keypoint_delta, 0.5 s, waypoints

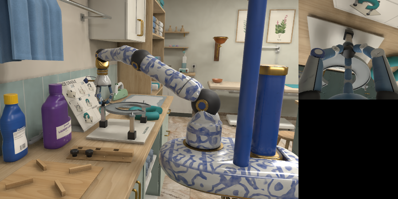R -252 288 1338, 0 100 0, 43 0 90, 27, tips 0 -21 146, 18 11 146, -19 11 146. Base. Camera 452, 0 20 98, 100 -2 0

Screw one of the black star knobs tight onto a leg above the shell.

R500500499488501544512501455t500516493i481490490m519487490 B500500500
